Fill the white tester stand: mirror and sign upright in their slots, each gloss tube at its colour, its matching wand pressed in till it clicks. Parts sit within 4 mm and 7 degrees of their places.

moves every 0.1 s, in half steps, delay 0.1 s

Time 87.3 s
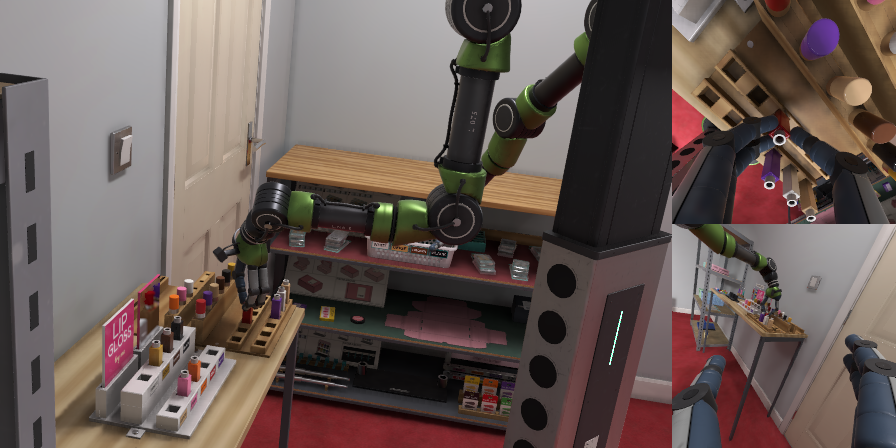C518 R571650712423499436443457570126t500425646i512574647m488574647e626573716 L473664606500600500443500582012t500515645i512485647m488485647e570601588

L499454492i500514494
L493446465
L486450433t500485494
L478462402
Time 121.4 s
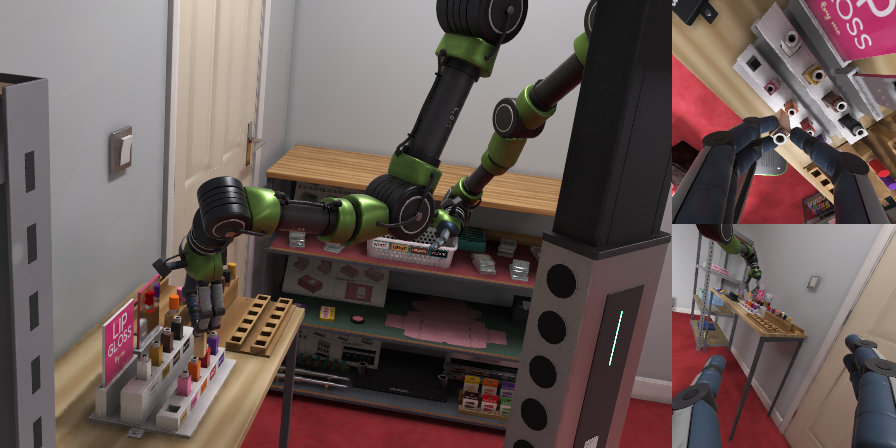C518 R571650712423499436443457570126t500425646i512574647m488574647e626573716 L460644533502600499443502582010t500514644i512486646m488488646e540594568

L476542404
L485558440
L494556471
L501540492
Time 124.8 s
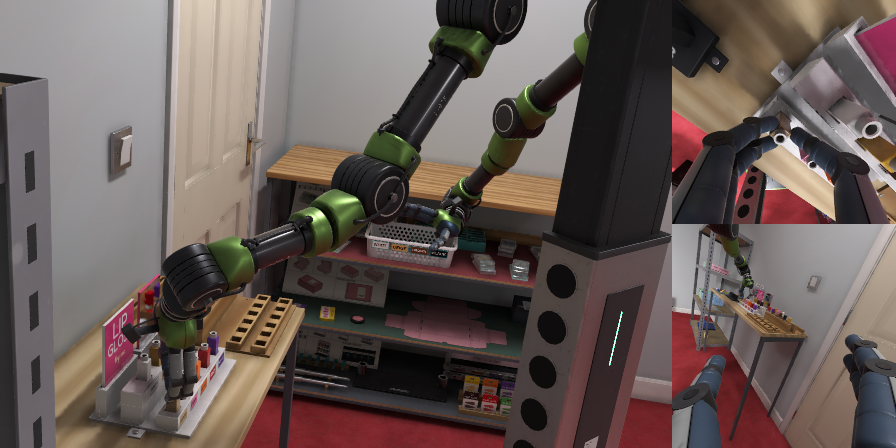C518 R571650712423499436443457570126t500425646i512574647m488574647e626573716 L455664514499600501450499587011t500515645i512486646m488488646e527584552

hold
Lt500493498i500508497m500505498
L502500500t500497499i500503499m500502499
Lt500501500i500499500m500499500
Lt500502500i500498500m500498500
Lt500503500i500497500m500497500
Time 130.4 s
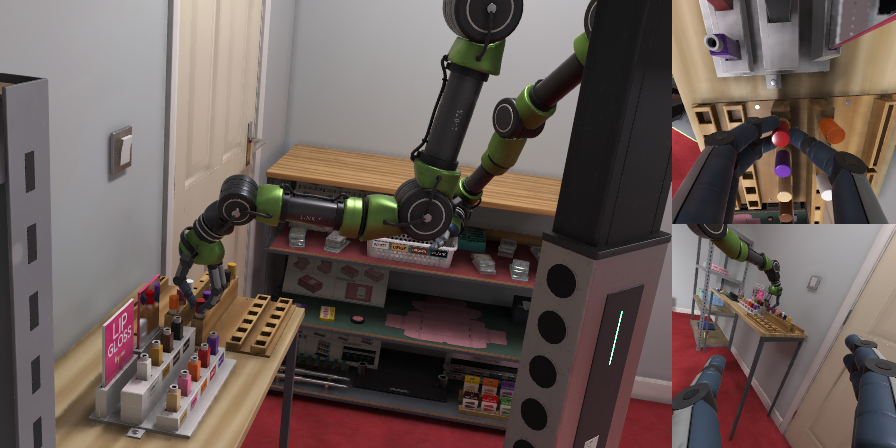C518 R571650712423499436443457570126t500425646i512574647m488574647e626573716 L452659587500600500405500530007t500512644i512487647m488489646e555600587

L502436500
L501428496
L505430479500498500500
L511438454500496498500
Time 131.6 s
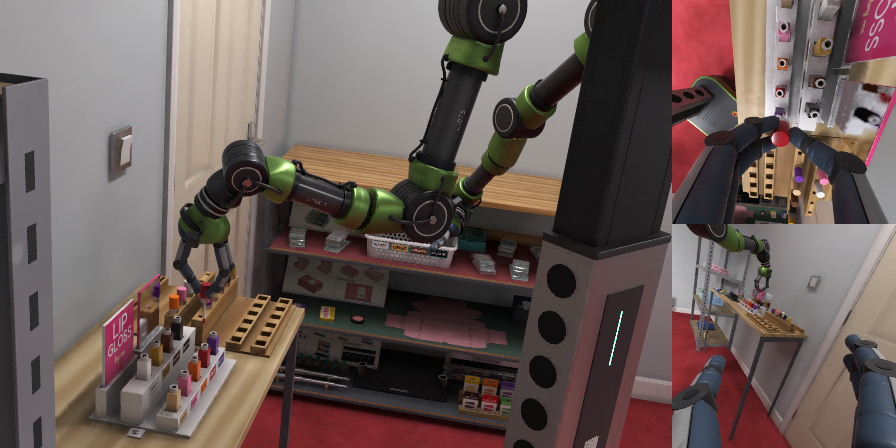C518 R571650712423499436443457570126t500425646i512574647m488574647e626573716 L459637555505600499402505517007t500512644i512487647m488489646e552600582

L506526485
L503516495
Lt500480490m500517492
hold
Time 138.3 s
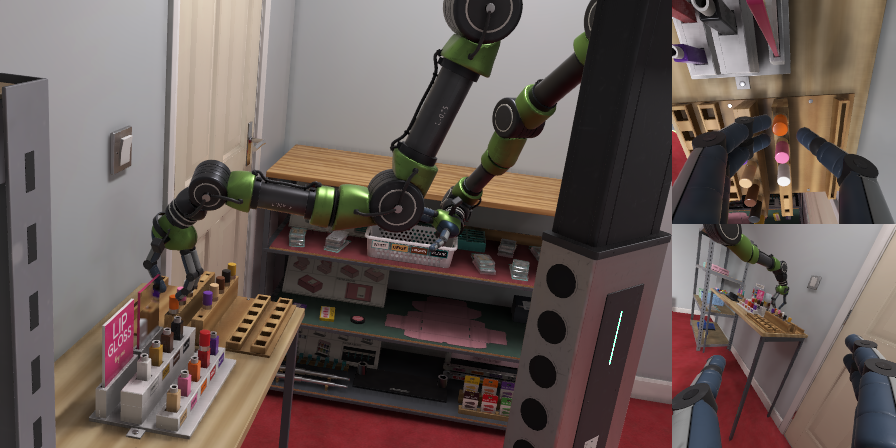C518 R571650712423499436443457570126t500425646i512574647m488574647e626573716 L438654589500600500405500530027t500522645i512478646m488478647e541597587

L504520499t500497499i500503499m500503499
Lt500501500i500500501m500499500
Lt500500501i500501500m500499500
Lt500498501i500503501m500503501
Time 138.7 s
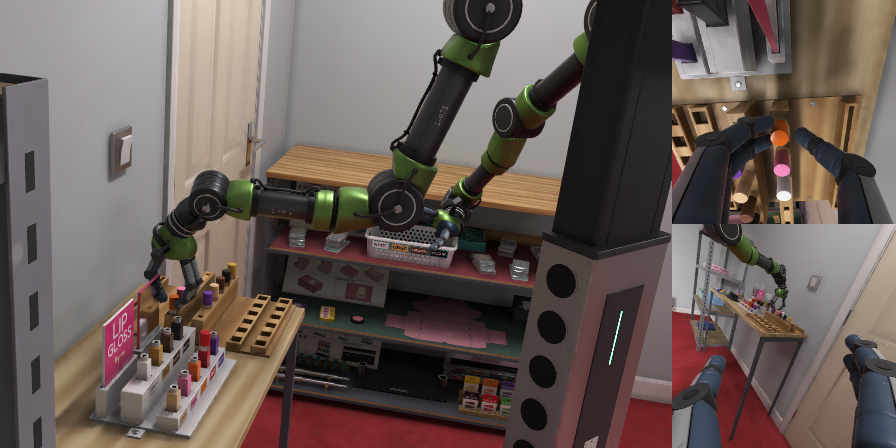C518 R571650712423499436443457570126t500425646i512574647m488574647e626573716 L438659589500600500405500530021t500520645i512481646m488481646e541597587

Lt500496501i500505500
Lt500495500i500505500m500504500
Lt500495500i500506500m500506500
Lt500494500i500506500m500506500
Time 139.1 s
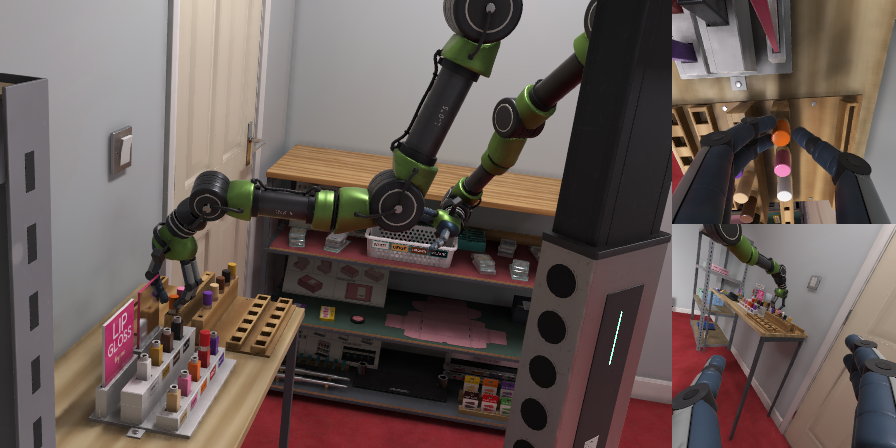C518 R571650712423499436443457570126t500425646i512574647m488574647e626573716 L438659589500600500405500530016t500517646i512484647m488484647e541597587

Lt500495500i500506500
Lt500495498i500504498m500503498
Lt500487493i500510495m500510495
Lt500479489i500516492m500516493
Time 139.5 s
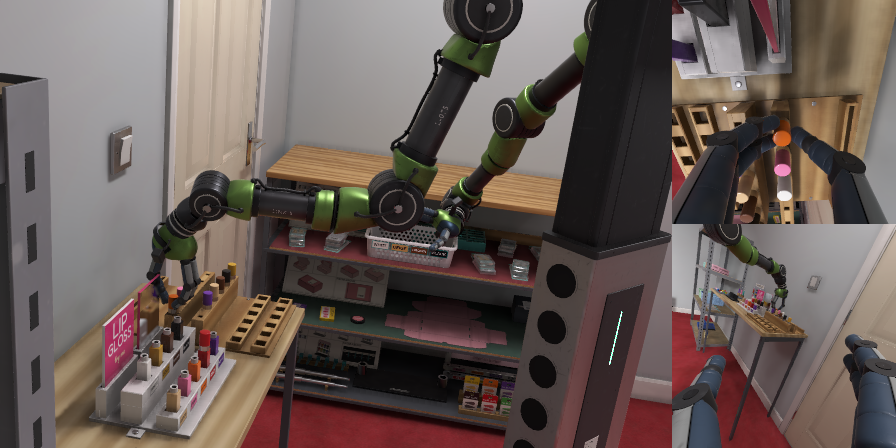C518 R571650712423499436443457570126t500425646i512574647m488574647e626573716 L438659589500600500405500530011t500515646i512487648m488487647e541597587

Lt500478488i500519491m500518492
L500494498
L500476498
L500454500t500480490
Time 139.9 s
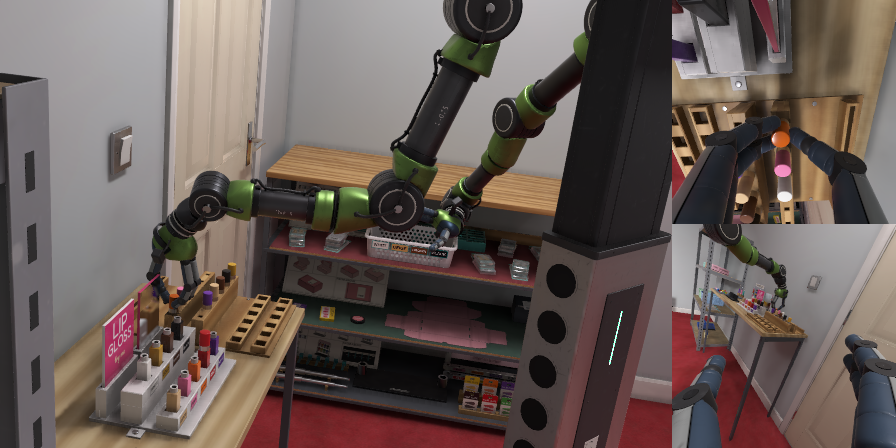C518 R571650712423499436443457570126t500425646i512574647m488574647e626573716 L438659589500600500405500530007t500512644i512488646m488487646e541597587

L502436500
L504426497
L506418487502500500500
L512414472502498500500
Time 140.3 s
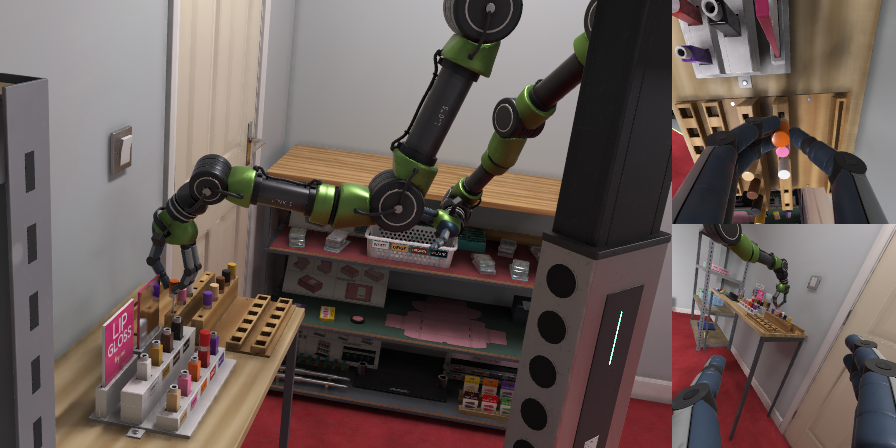C518 R571650712423499436443457570126t500425646i512574647m488574647e626573716 L438649589500600500405500530007t500512644i512488646m488488646e541597587

L522424444500496498500
L534442418499494496500
L542466399499492496500
L546480388499490496500
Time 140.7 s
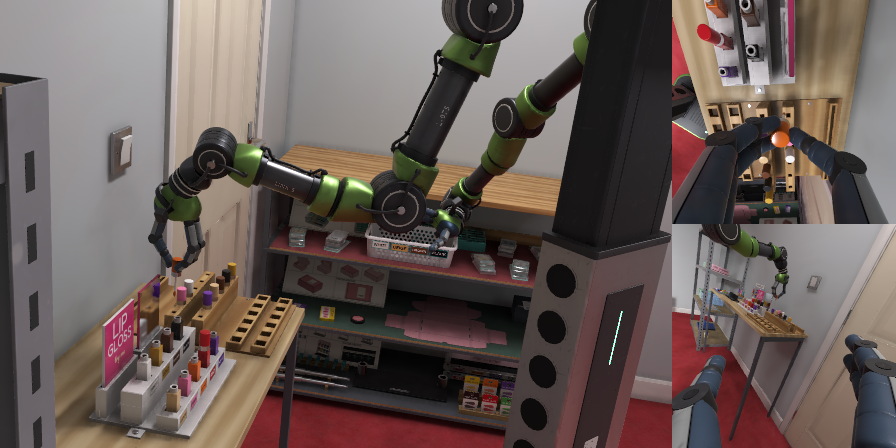C518 R571650712423499436443457570126t500425646i512574647m488574647e626573716 L441636581500600500404500528007t500512644i512488646m488488646e542598585

L546490386499488496500
L546492386497488494500
L546494388497488494500
L546496388497490496500
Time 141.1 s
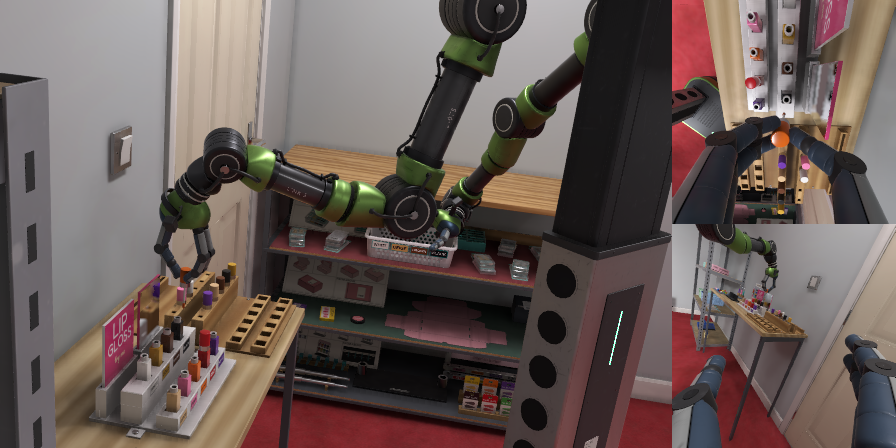C518 R571650712423499436443457570126t500425646i512574647m488574647e626573716 L449633560502600500402502521007t500512644i512488646m488488646e545598581

L541512397499492496500
L537528410500494498500
L526542440
L515544467
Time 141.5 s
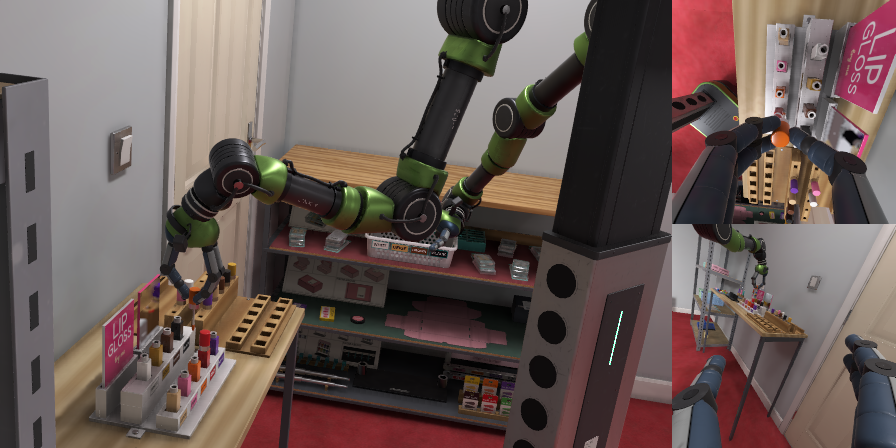C518 R571650712423499436443457570126t500425646i512574647m488574647e626573716 L456635542505600500401505516007t500512644i512488646m488488646e546598576

L507534491
L504518497
hold
L502500500
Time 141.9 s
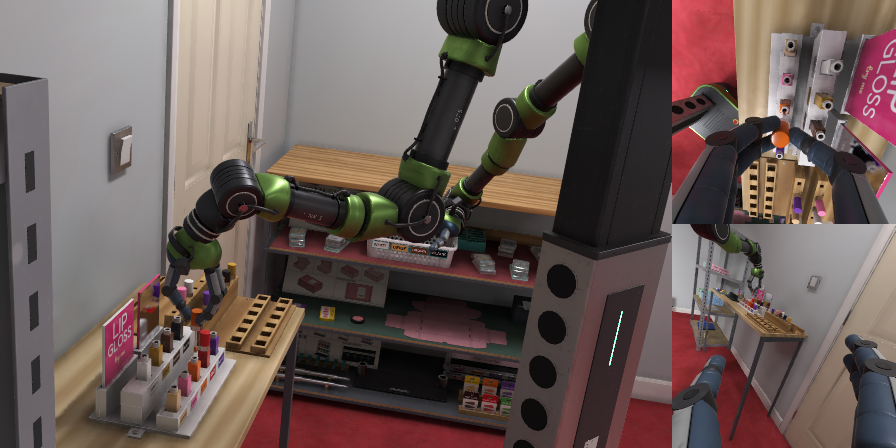C518 R571650712423499436443457570126t500425646i512574647m488574647e626573716 L458642538505600500401505515007t500512644i512488646m488488646e547598576

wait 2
L502500500
L502506500
L502526500
L504546499
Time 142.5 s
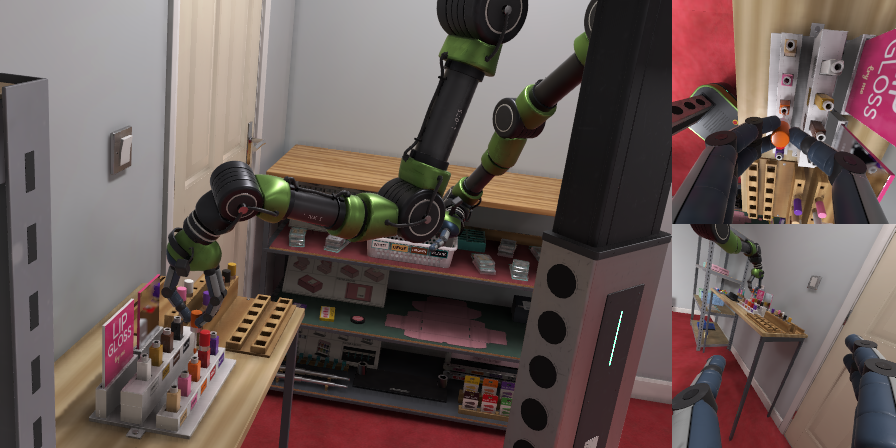C518 R571650712423499436443457570126t500425646i512574647m488574647e626573716 L458642538505600500401505515007t500512644i512488646m488488646e547598576

L504558499
L504558499
L502548500
L502536500
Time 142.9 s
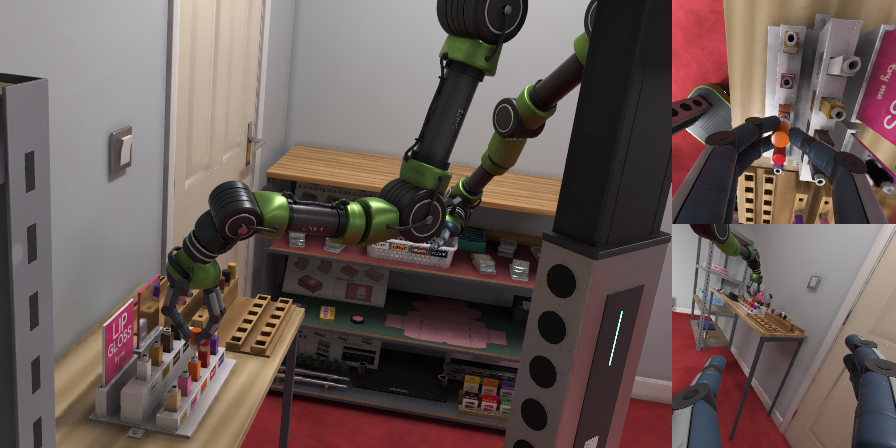C518 R571650712423499436443457570126t500425646i512574647m488574647e626573716 L458652538505600500401505515007t500512644i512488646m488488646e548598576

L502520500
hold
hold
hold
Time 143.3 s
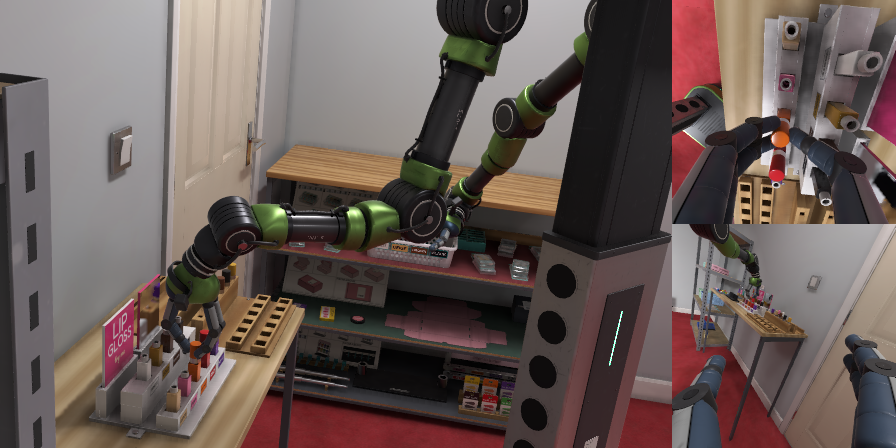C518 R571650712423499436443457570126t500425646i512574647m488574647e626573716 L458657538505600500401505515007t500512644i512488646m488488646e548598577

L502506500
L502516500
L502522500t500481491i500519491m500518492
L504528499
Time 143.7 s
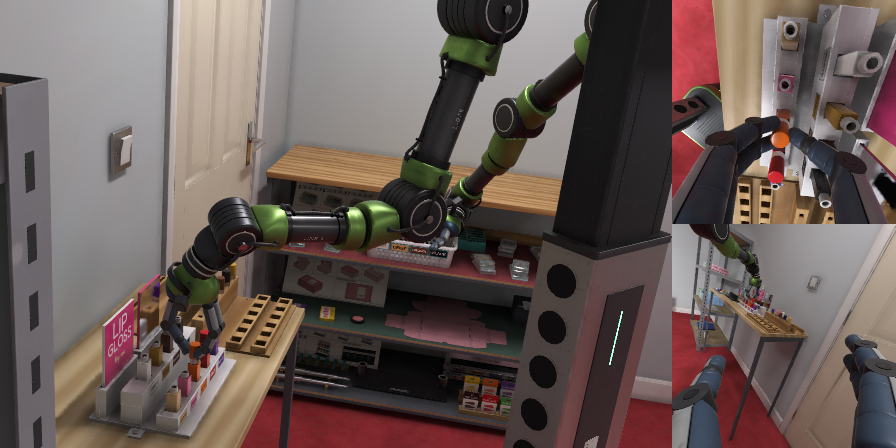C518 R571650712423498436443457570126t500425646i512574647m488574647e626573716 L458657538504600499401504515007t500512644i512488646m488488646e548598577

L504528499
Lt500480490i500517493m500517493
hold
hold
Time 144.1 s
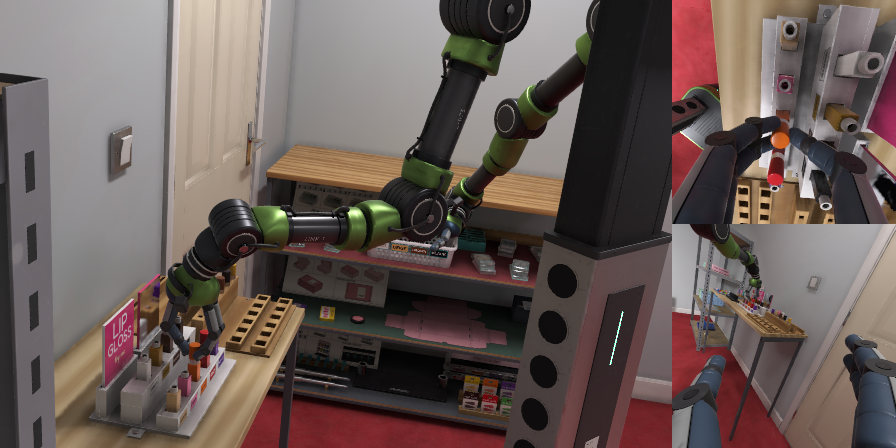C518 R571650713423498436443457570126t500425646i512574647m488574647e626573715 L457658537504600499401504515007t500512644i512488646m488488646e548598576

hold
hold
L504510501t500490496i500509497m500509497
L504498501t500501500i500501500m500501500
L504496499t500501500i500499500m500499500
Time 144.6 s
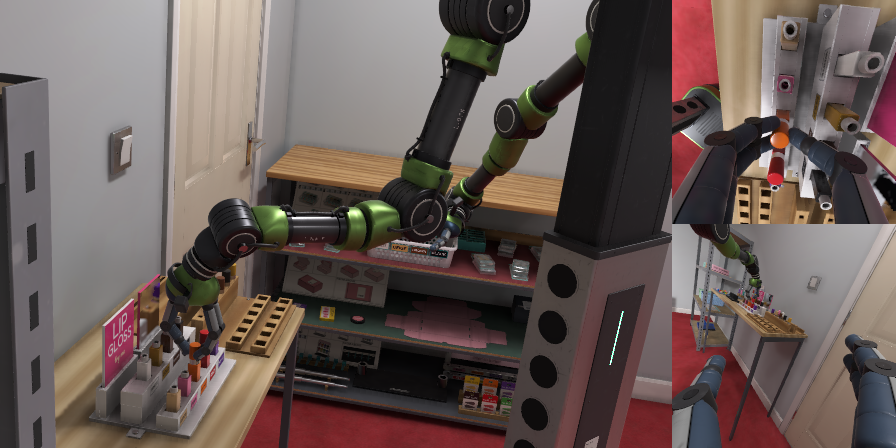C518 R571650713423498436443457570126t500425646i512574647m488574647e626573716 L458657538504600499401504515008t500512644i512487646m488487646e548598576

L504494499t500502500i500497500m500497500
L504478499t500503500i500496500m500496500
L505458503t500507500i500493500m500493500
L502448524500502500500t500508501i500492500m500493500
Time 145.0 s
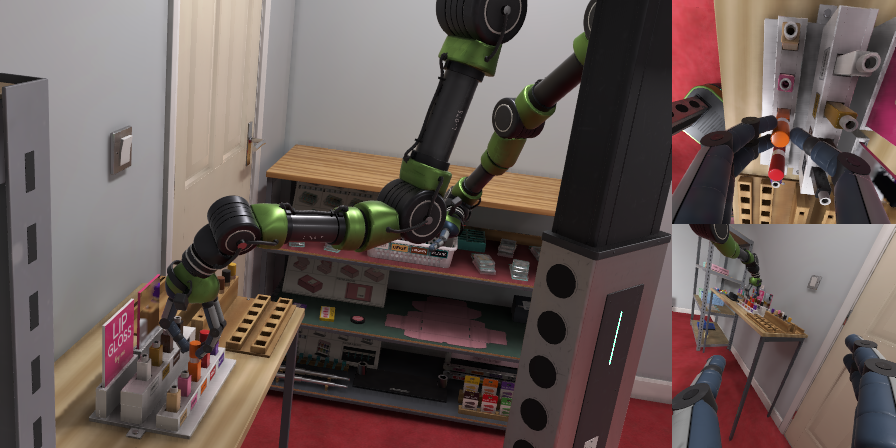C518 R571650712423499436443457570126t500425646i512574647m488574647e626573716 L458655538505600500401505515015t500515644i512484646m488484646e548599577

L499454551500506500500i500495500m500495500
L496466581500510500500
L493478602500514502500
L493488616501518504500
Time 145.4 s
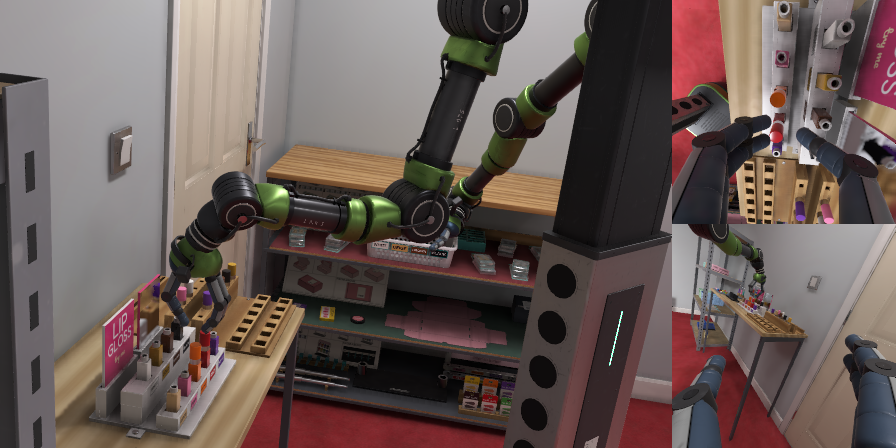C518 R571650712423499436443457570126t500425646i512574647m488574647e626573716 L457648548505600499402505519027t500522645i512478646m488478646e550599579

L493492620503520504500
L495494620503522504500
L493492618503522504500
L493494618503520504500
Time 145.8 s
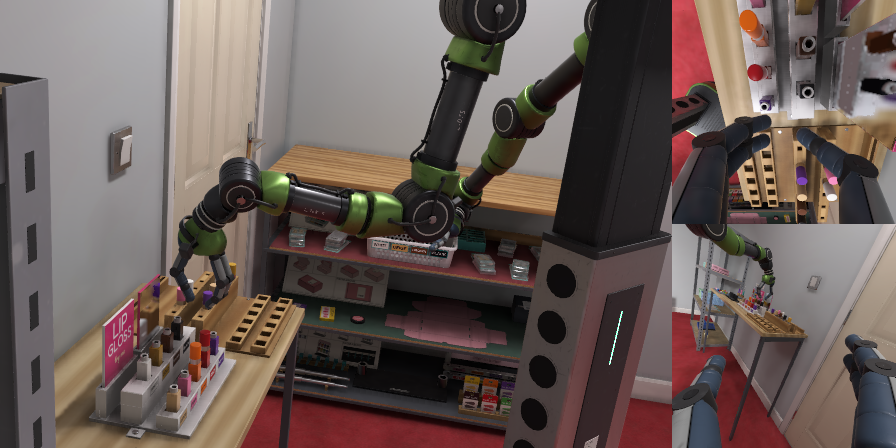C518 R571650712423499436443457570126t500425646i512574647m488574647e626573716 L455646570502600499405503532027t500522645i512478646m488478646e554600584

L493496616503518504500
L494504610503516504500
L494512598502512502500
L496526567
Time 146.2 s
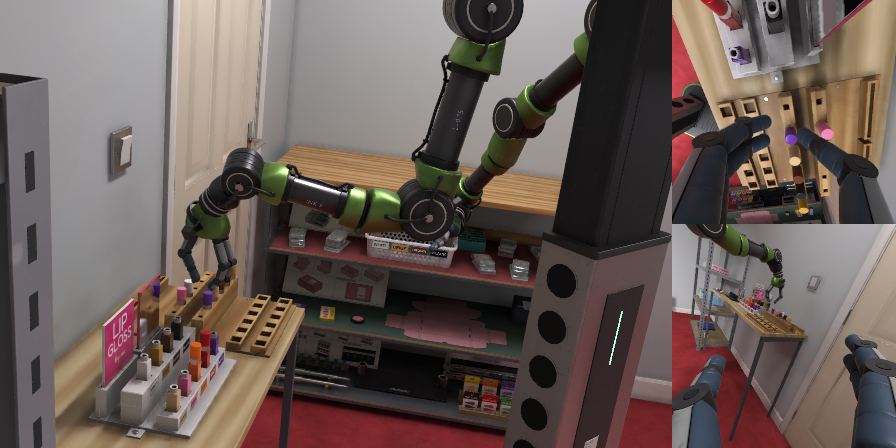C518 R571650712423499436443457570126t500425646i512574647m488574647e626573716 L454646590500600499409501542027t500523645i512478646m488478646e555600587

L499534536
L502528512
L502516502
hold
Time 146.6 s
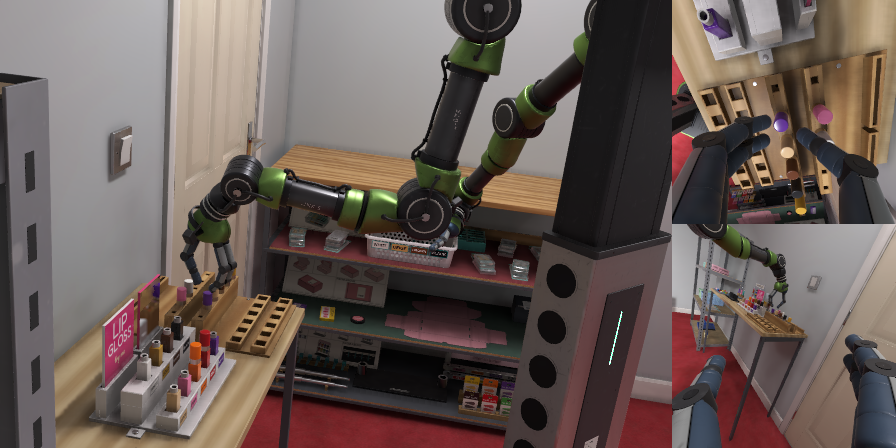C518 R571650712423499436443457570126t500425646i512574647m488574647e626573716 L453652597501600500410501544027t500523645i512478646m488478646e555600588

hold
hold
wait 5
L502512498500502502500
L502526498t500498500i500503500m500503500
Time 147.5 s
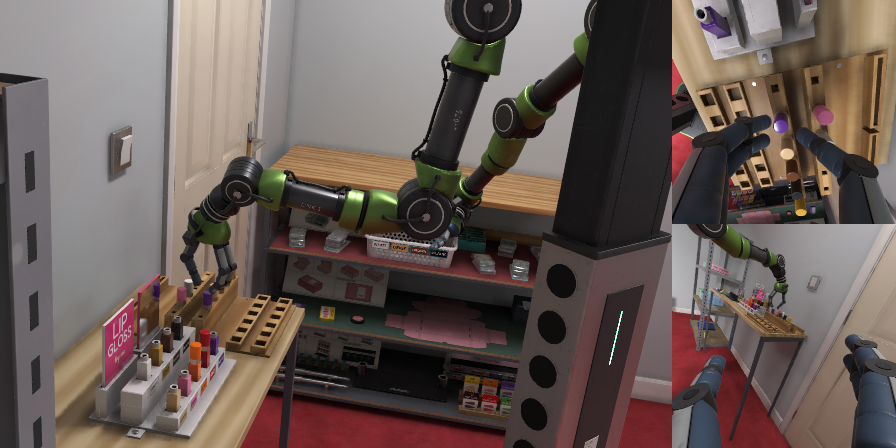C518 R571650712423499436443457570126t500425646i512574647m488574647e626573716 L453652597500600500410500544027t500523645i512478646m488478646e555600588

L502534498m500502500
L502532500i500502500
L502522500t500496499i500503499m500503499
Lt500501500i500500501m500499500
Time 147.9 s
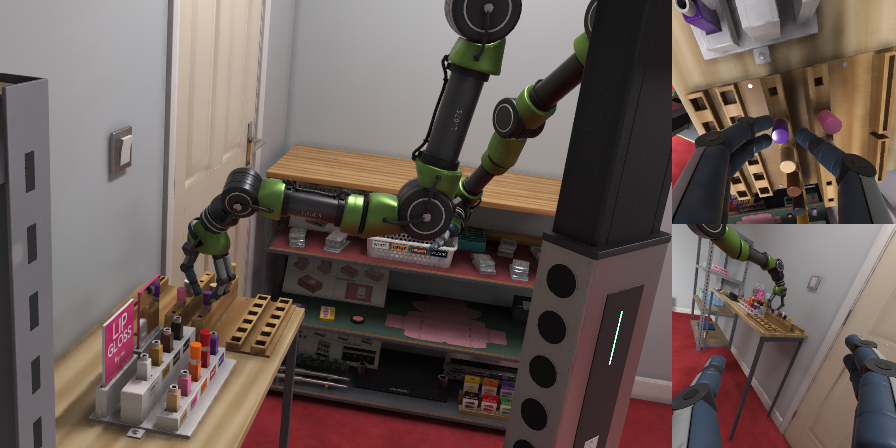C518 R571650712423499436443457570126t500425646i512574647m488574647e626573716 L453658597500600500410500544023t500521645i512480646m488480646e556600588

Lt500497499i500503499m500502499
Lt500499501i500502501m500501501
Lt500497501i500505500m500503501
Lt500497501m500503501
Lt500496500i500505500m500504500
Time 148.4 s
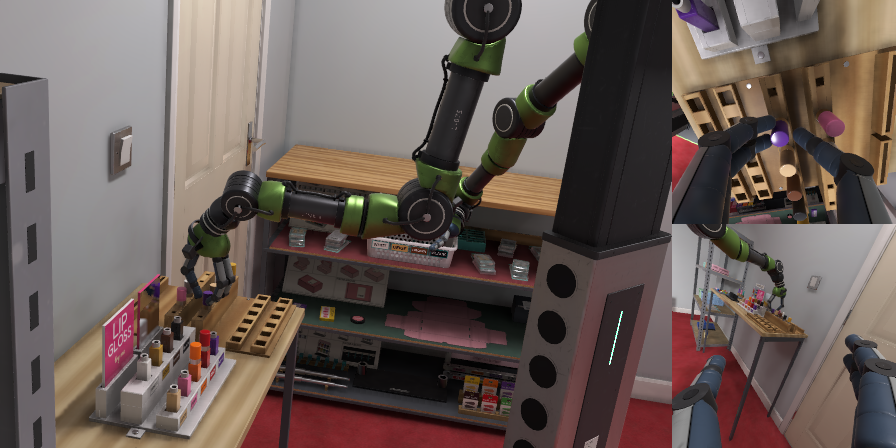C518 R571650712423499436443457570126t500425646i512574647m488574647e626573716 L453659597500600500410500544019t500518645i512483647m488481646e556600588

Lt500495500i500505500m500505500
Lt500495500i500505500m500505500
Lt500501500i500501500m500502500
Lt500492496i500507497m500506497
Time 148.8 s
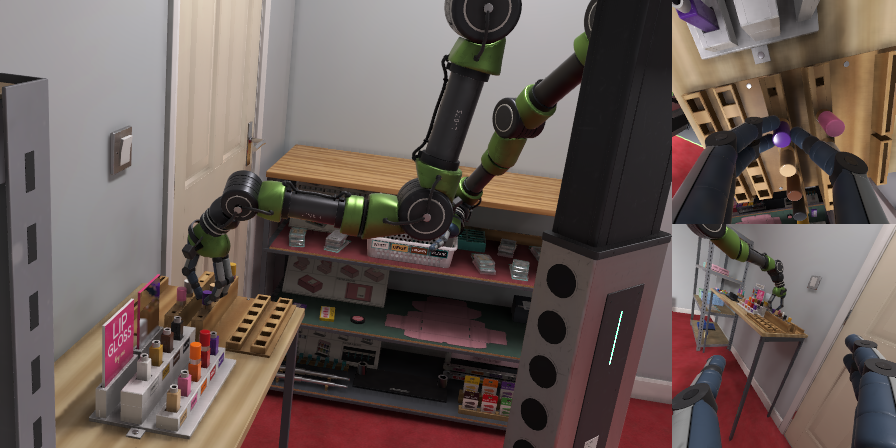C518 R571650712423499436443457570126t500425646i512574647m488574647e626573716 L453659597500600500410500544011t500515646i512487647m488485647e556600588

Lt500483492i500513494m500513495
Lt500477487i500518491m500517492
L502494498t500479489i500517492
L502476498m500517492
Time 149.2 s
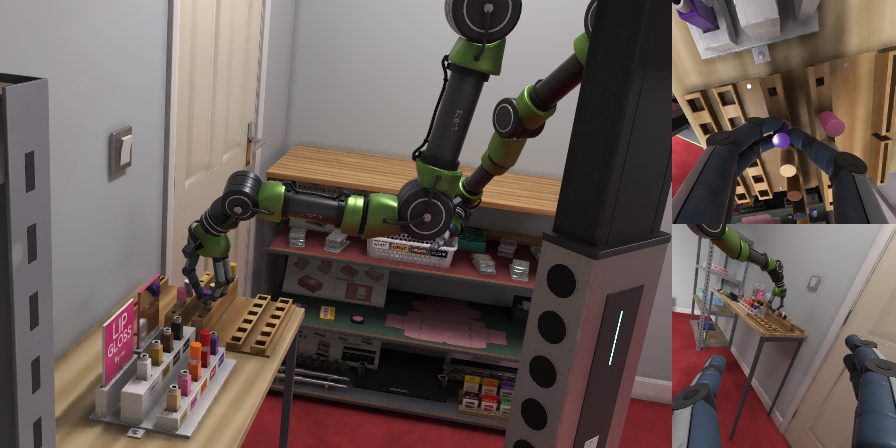C518 R571650712423499436443457570126t500425646i512574647m488574647e626573716 L453659597500600500410500544008t500513644i512489646m488486646e556600588

L502454498m500518492
L500438500
L501430496
L505432481500496500500
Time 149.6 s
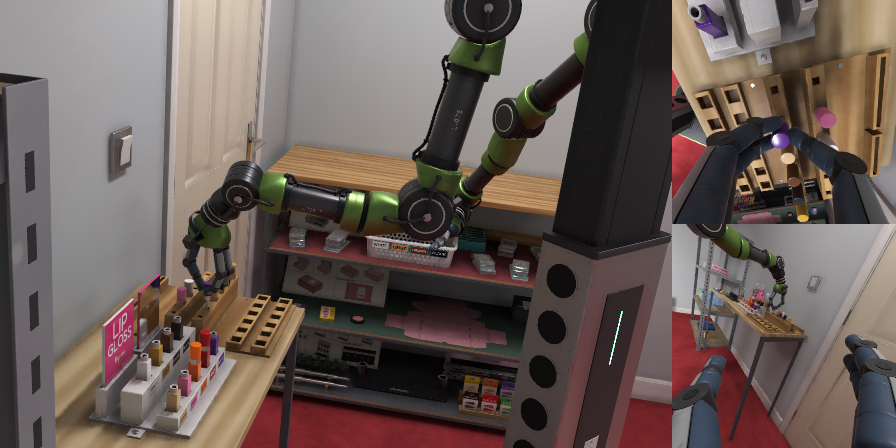C518 R571650712423499436443457570126t500425646i512574647m488574647e626573716 L453652597500600500410500544007t500512644i512489646m488486646e556600588

L512438458500492498500
L520450428499482496500
L524460403499474496500
L528470389497468494500
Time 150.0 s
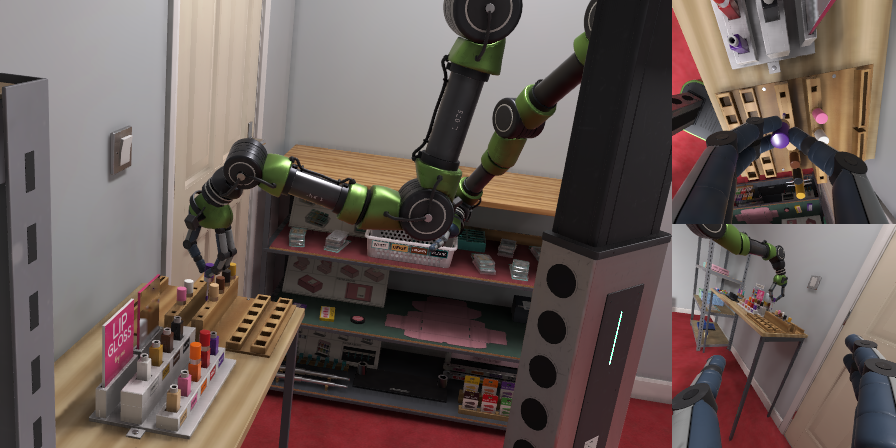C518 R571650713423498436443457570126t500425646i512574647m488574647e626573716 L455641591500600500408500540007t500512644i512489646m488486646e556600587

L530478384497468494500
L529488393497472494500
L525500405497478496500
L519516435
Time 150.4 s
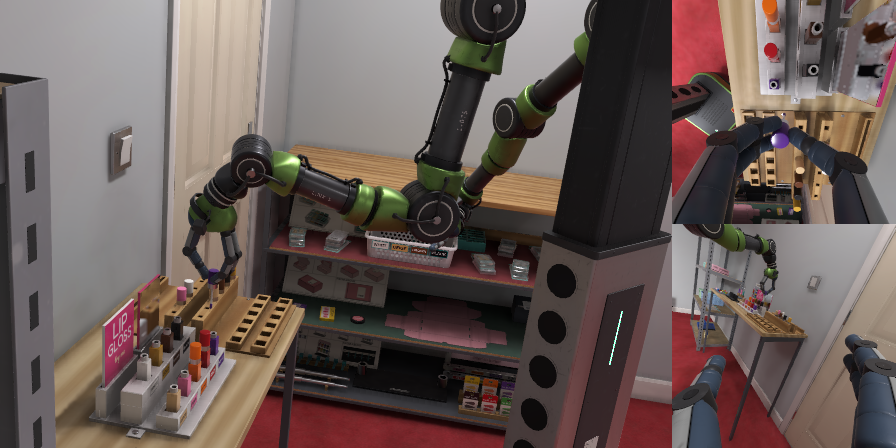C518 R571650712423499436443457570126t500425646i512574647m488574647e626573716 L459637571503600500402503522007t500512644i512489646m488486646e557601585

L511528462498494498500
L506526485
L503514495
L502504500
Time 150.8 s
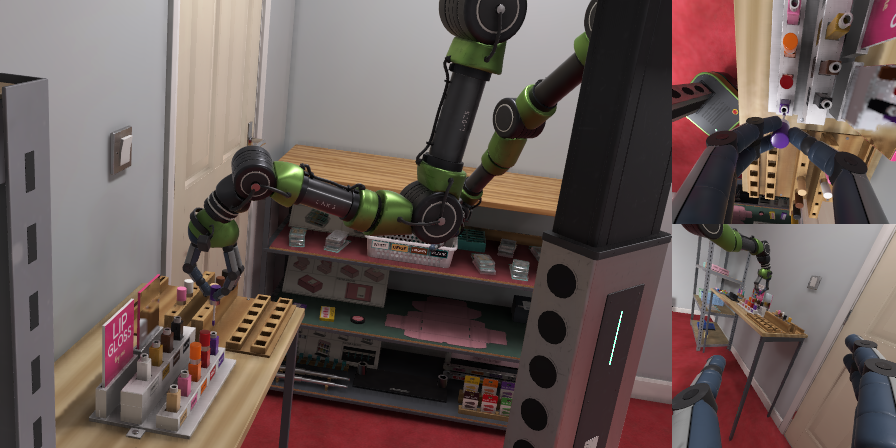C518 R571650712423499436443457570126t500425646i512574647m488574647e626573716 L462641562505600499401505516007t500512644i512489646m488486646e558601584

hold
Lt500481491i500517492
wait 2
L502502498
L504508497
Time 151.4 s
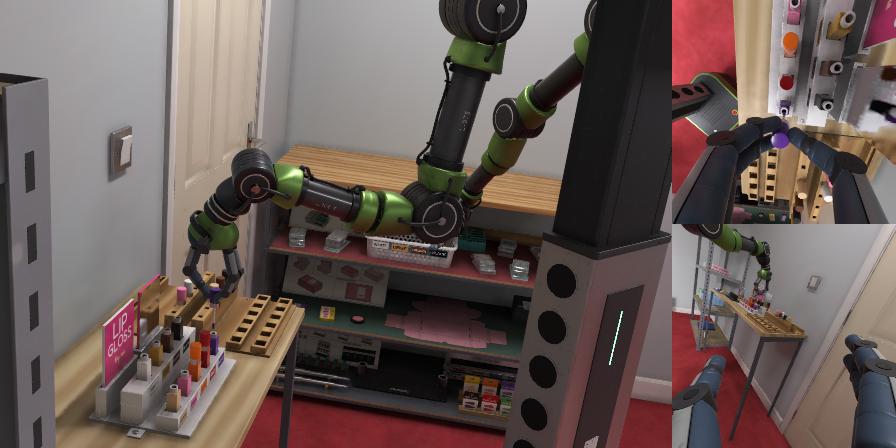C518 R571650712423499436443457570126t500425646i512574647m488574647e626573716 L462642562505600499401505516007t500512644i512489646m488486646e558601584

L504526497
L504546497
L502558500
L502560500
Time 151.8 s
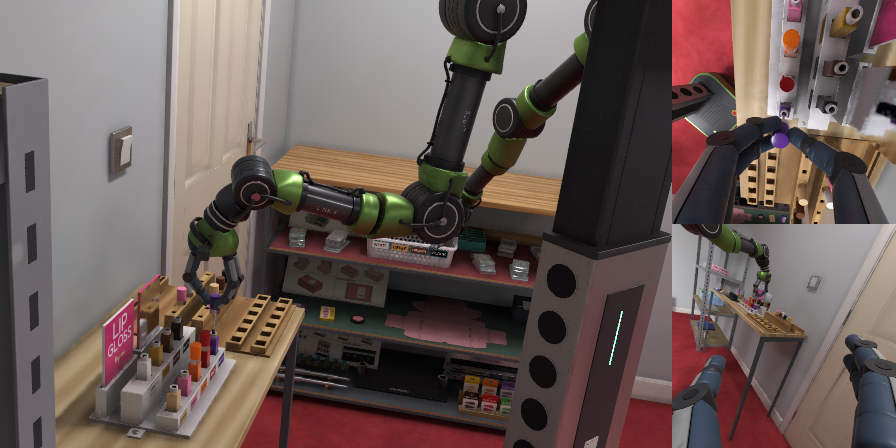C518 R571650712423499436443457570126t500425646i512574647m488574647e626573716 L462646562505600499401505516007t500512644i512489646m488486646e558601585

L502550500
L502536500
L504520499
hold
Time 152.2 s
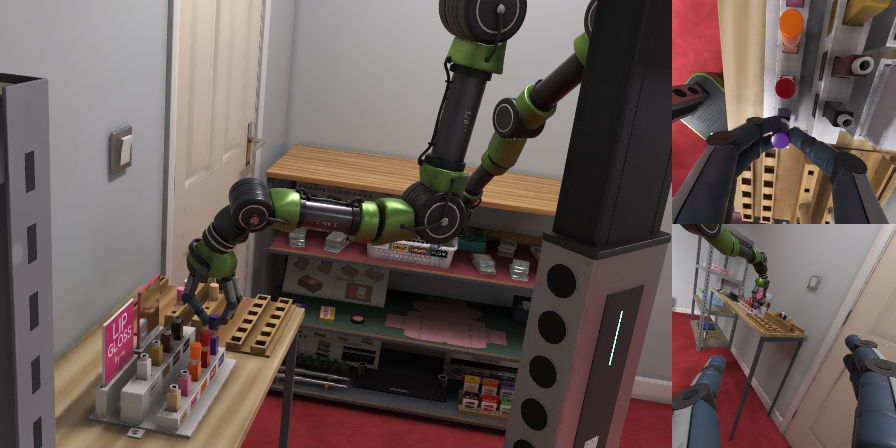C518 R571650712423499436443457570126t500425646i512574647m488574647e626573716 L462656562505600499401505516007t500512644i512489646m488486646e559601585

hold
hold
hold
L502508498
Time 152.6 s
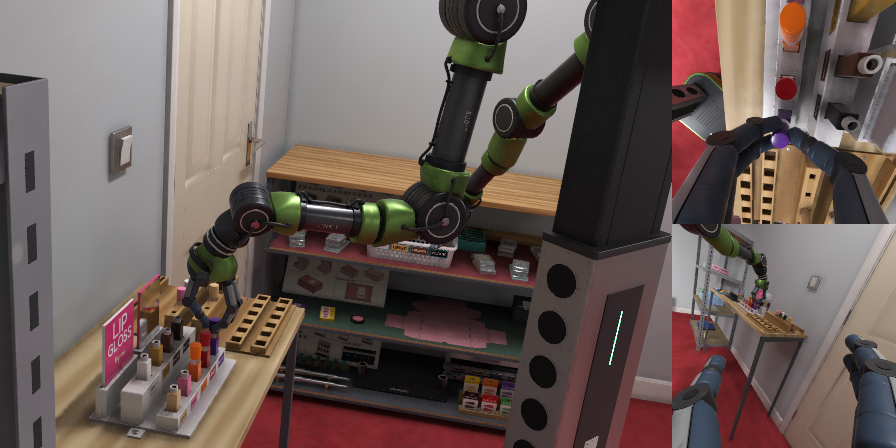C518 R571650712423499436443457570126t500425646i512574647m488574647e626573716 L462657562505600499401505516007t500512644i512489646m488486646e559601585

L502516498
L502522498
L502528500t500482492m500519492
L504528499
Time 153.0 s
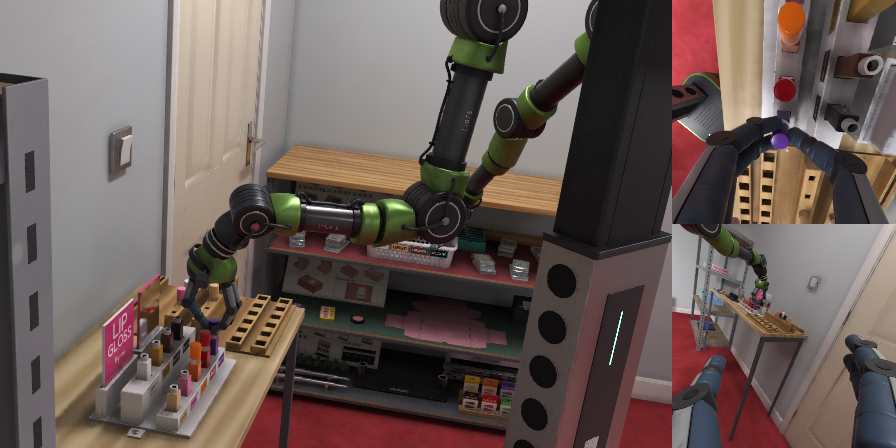C518 R571650713423498436443457570126t500425646i512574647m488574647e626573716 L462658562504600499401504516007t500512644i512489646m488486646e559601585

L504526499t500480490i500516493m500517493
hold
hold
L504512499t500490496i500509497m500509497
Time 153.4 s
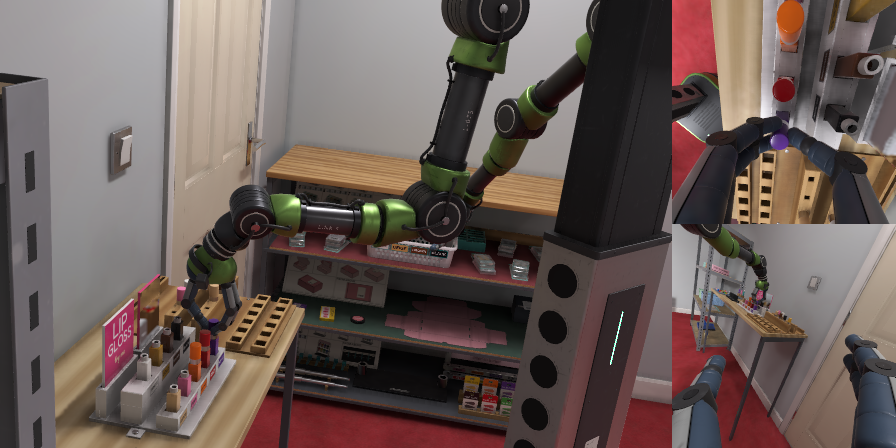C518 R571650713423498436443457570126t500425646i512574647m488574647e626573715 L461658562504600498401504516006t500511643i512489645m488486645e559601585

L506498499t500501500i500501500m500501500
L504498499t500502500i500499500m500499500
L502494500t500503500i500498500m500498500
L502476500t500503500i500496500m500497500
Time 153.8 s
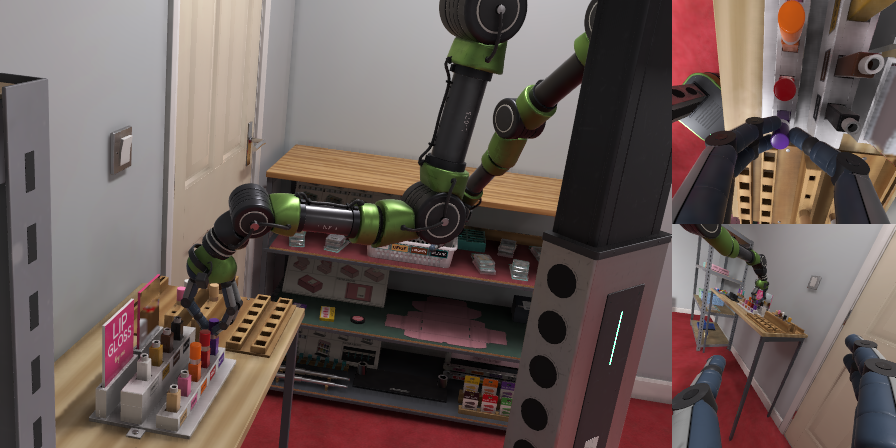C518 R571650712423499436443457570126t500425646i512574647m488574647e626573716 L462657562505600499401505516010t500514643i512488646m488484646e559601585

L501456504t500507501i500491500m500494500
L488446526502504502500t500508501i500490500m500493500
L469452553502510502500t500506502i500493501m500496501
L451464582502520502500
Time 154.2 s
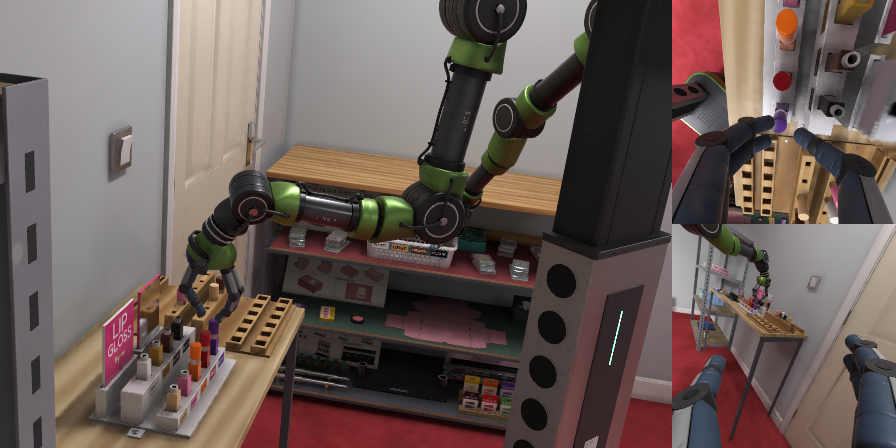C518 R571650712423499436443457570126t500425646i512574647m488574647e626573716 L460650565504600499402504517024t500521644i512480646m488478646e559601585

L442478599503526504500
L437486608503530506500
L435490611503530506500
L439498606503528504500
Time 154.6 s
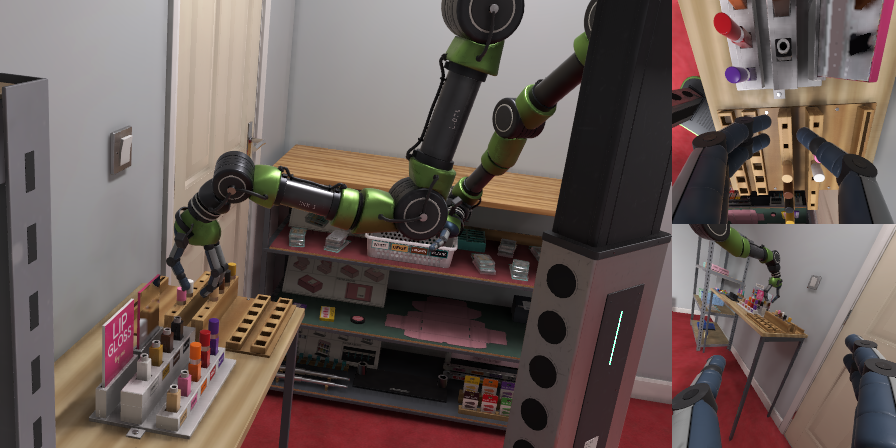C518 R571650712423499436443457570126t500425646i512574647m488574647e626573716 L449647583502600499405502533028t500523646i512478647m488478647e552600586

L445508595503522504500
L463522566t500501500
L481532537
L494528515
